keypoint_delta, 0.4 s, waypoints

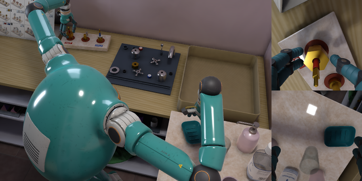R 255 933 677, -1 100 0, -19 0 98, 126, tips 0 -75 146, 12 74 147, -12 74 147. L -406 1116 1544, 1 100 -1, 62 0 79, 47, tips 0 33 145, 12 -31 147, -12 -31 147. Base. Camera 1187, 1 73 68, 100 -1 0

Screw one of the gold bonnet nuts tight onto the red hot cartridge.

R500499500t500500500i500500500m500500500 L501500499439500518558500485t500500500i500500500m500500500 B500500500
